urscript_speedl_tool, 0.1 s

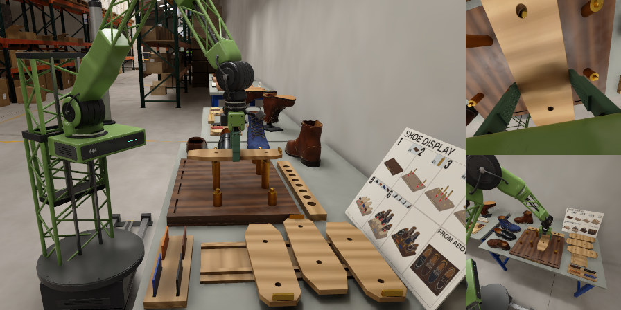R 10 316 1057, 1 100 0, 7 0 -100, 89. Base. Camera 467, 0 29 96, 100 -1 0

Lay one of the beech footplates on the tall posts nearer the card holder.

speedl(in_tool([0.009, -0.005, 0.029, 0.00, 0.00, 0.00]), a=5)
rq_move(65)
set_base([0.000, 0.000, 0.00])
